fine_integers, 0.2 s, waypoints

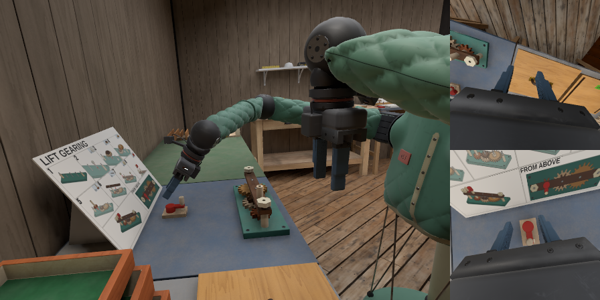R 957 77 84, 61 4 -79, 8 -100 0, 54. L 592 368 215, 1 0 -100, -15 99 0, 46. Base. Camera 760 764 380, 2 -97 -25, -100 0 -7
95706,7684,8368,-29477,-1119,-10132,5391,59168,36782,21507,-2425,31269,-4,4615,0,0,0

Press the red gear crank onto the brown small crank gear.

95725,7670,8335,-29451,-1115,-10193,5320,59193,36827,21467,-2441,31283,11,4615,-56,22,7
